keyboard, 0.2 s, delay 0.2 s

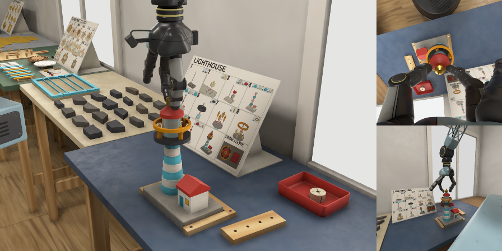R -40 295 932, 0 100 0, -31 0 95, 33, tips 0 -29 176, 30 124 157, 0 27 178, -30 124 157. Camera 576, 0 37 93, 100 0 0

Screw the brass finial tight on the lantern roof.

> q22 x1
